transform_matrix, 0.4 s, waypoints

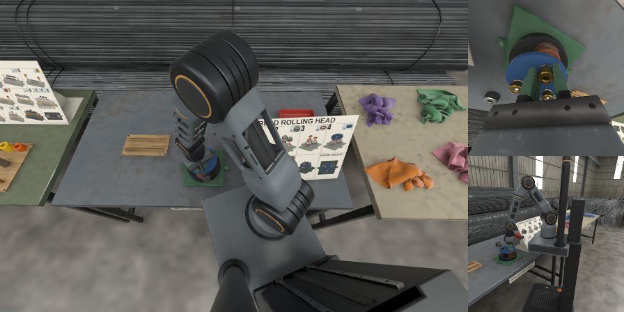R 336 168 118, 0 0 -100, -30 95 0, 25. Base. Head -20 63. Camera 0 145 800, 43 -16 -89, -34 -94 0
matrix: -0.954 -0.299 0.000 0.336 -0.299 0.954 0.000 0.168 0.000 0.000 -1.000 0.118; gripper: 0.025
base: 0.000 0.000 0.000
head: -0.351 1.095

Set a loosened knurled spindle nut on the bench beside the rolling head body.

matrix: -0.981 -0.195 0.000 0.336 -0.195 0.981 0.000 0.168 0.000 0.000 -1.000 0.118; gripper: 0.040
head: -0.350 1.092
